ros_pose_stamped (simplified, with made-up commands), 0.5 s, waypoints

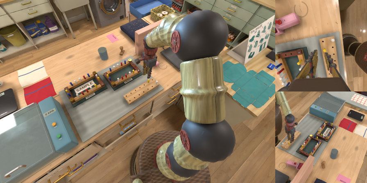R 577 -18 122, 1 1 -100, -97 -24 -1, 26. Camera 42 176 842, 49 -11 -86, -22 -97 0
pose: {position: {x: 0.5767, y: -0.0182, z: 0.1215}, orientation: {x: -0.789, y: 0.615, z: -0.002, w: 0.005}}
gripper: {position: 0.0265}

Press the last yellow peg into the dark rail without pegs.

pose: {position: {x: 0.5628, y: -0.0290, z: 0.1009}, orientation: {x: -0.790, y: 0.613, z: 0.000, w: 0.000}}
gripper: {position: 0.0271}
